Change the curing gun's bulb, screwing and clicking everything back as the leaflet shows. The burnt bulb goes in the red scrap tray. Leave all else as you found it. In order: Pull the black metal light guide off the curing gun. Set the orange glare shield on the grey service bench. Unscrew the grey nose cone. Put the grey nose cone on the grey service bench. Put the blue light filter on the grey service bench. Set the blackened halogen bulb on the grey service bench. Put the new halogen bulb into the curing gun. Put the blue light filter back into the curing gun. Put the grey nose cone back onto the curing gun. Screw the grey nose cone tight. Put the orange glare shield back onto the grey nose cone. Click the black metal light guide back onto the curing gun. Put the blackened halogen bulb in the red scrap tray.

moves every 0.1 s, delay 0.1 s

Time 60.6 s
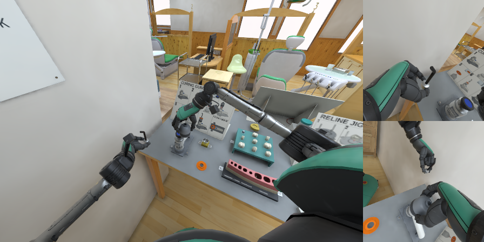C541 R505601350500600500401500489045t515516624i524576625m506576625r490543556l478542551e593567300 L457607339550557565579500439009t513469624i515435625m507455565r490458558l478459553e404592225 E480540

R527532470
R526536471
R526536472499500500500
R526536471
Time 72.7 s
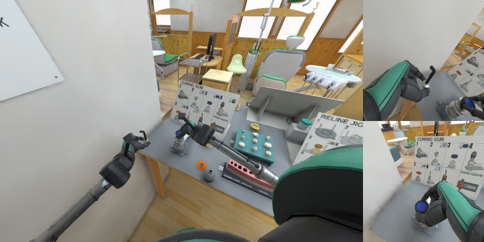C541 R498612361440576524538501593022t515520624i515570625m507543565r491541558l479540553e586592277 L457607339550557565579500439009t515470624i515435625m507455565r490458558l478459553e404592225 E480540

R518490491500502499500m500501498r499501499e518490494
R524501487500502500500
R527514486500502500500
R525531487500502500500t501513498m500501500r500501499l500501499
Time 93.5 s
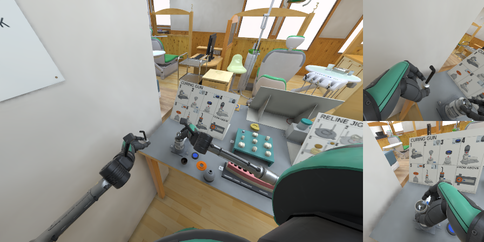C541 R498617360437571532546500589025t515519624i515574626m506543573r490541562l478540556e589591277 L457607339550557565579500439009t515469624i515435625m507455565r490458558l478459553e404592225 E480540

Rm500500501r500499503
R500499499t500495500i500505500r500500502l500500502
R500496499t500492500i500508500r500500502
R504493498t500492500
R509490496500500499500
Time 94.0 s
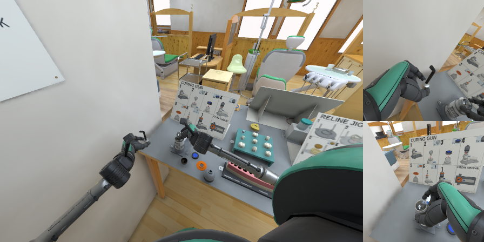C541 R498616360437571532546500589030t515516624i515578626m506543574r490540565l478540559e589591277 L457607339550557565579500439009t515469624i515435625m507455565r490458558l478459553e404592225 E480540

R516492492i500502500l501499501e517488498
R523496488499500498500
R528507485499500498500
R531519484499500497500
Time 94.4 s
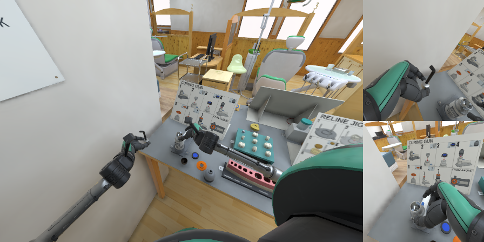C541 R505614357439572532546500589037t515511624i515583626m506543574r490540566l479539560e598584274 L457607339550557565579500439009t515469624i515435625m507455565r490458558l478459553e404592225 E480540

R532530484499500498500
R530539485498500498500
R528542487498500498500e514489483
R524538489499500498500e510493486
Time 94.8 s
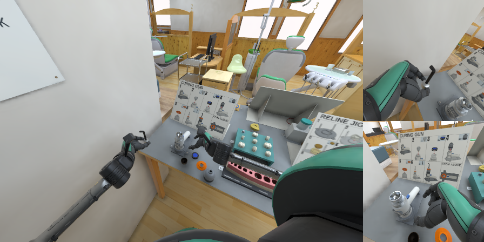C541 R518627350441575530546500589037t515511624i515583626m506543574r490540566l479539560e606579266 L457607339550557565579500439009t515469624i515435625m507455565r490458558l478459553e404592225 E480540

R519530490e506496489
R513522493500500499500
R508512496500500499500
hold
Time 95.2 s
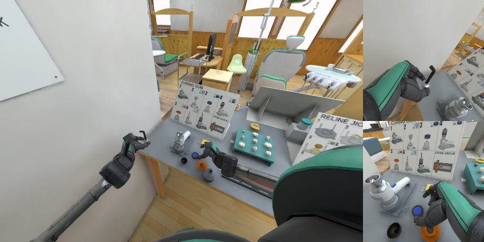C541 R525638347442576530546500589037t515511624i515583626m506543574r490540566l479539560e608578262 L457607339550557565579500439009t515469624i515435625m507455565r490458558l478459553e404592225 E480540

hold
hold
R498503501
R496507502
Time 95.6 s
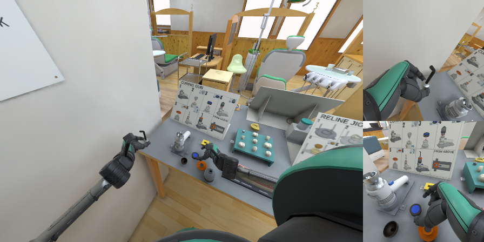C541 R526639346443576530546500589037t515511624i515583626m506543574r490540566l479539560e608578262 L457607339550557565579500439009t515469624i515435625m507455565r490458558l478459553e404592225 E480540

R493513504
R490517505
R490517505
R492515504
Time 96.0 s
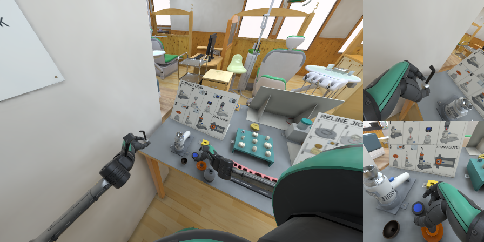C541 R523645348443576530546500589037t515511624i515583626m506543574r490540566l479539560e604583262 L457607339550557565579500439009t515469624i515435625m507455565r490458558l478459553e404592225 E480540

R495510503
R497506502
hold
Rt499500500
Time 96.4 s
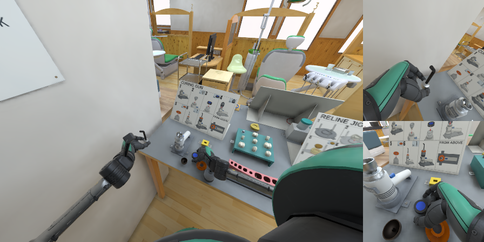C541 R521649349442576530546500589038t516510624i515583626m506543574r490540566l479539560e600587262 L457607339550557565579500439009t515469624i515435625m507455565r490458558l478459553e404592225 E480540

R500501500
Rt499505500i500496500
hold
Ri500496500
Rt499504500i500495500
Rt499504500i500495500
